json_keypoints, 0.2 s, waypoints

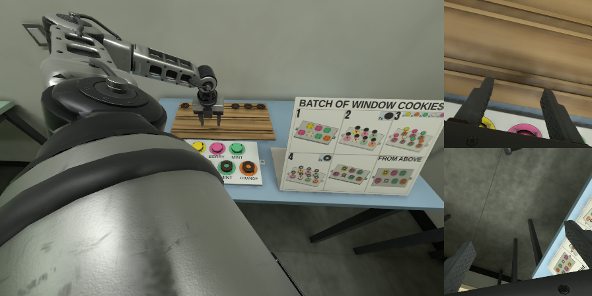R 305 -153 400, 0 0 -100, 0 100 0, 110. L 316 515 66, 11 15 -98, 81 -58 0, 58. Base. Head 57 50. Camera 82 65 500, 35 54 -77, 84 -54 0
{"right": {"points": [305.2, -152.6, 520.3, 305.2, -217.5, 400.2, 305.2, -87.5, 400.3]}, "left": {"points": [303.3, 497.0, 183.8, 348.2, 492.6, 65.9, 284.4, 538.0, 65.9]}, "base": [0.0, 0.0, 0.000], "head": [0.996, 0.872]}

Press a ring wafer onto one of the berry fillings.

{"left": {"points": [299.1, 548.1, 183.7, 344.2, 544.1, 65.9, 280.3, 589.6, 66.0]}, "base": [0.1, 0.0, 0.000], "head": [0.994, 0.872]}
